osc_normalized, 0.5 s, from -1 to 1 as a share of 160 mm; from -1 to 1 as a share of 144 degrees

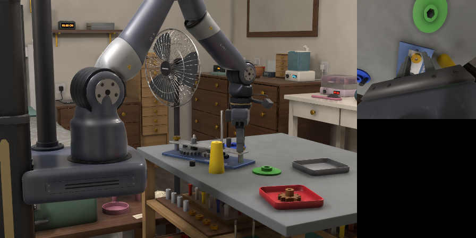R 507 116 61, 1 0 -100, -49 -87 0, 33. Base. Camera -139 -1289 389, 30 94 -16, 95 -30 -1

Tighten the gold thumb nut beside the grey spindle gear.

[0.000, -0.003, -0.001, -0.001, 0.000, 0.427, 0.40, 0.000, 0.000, 0.000]
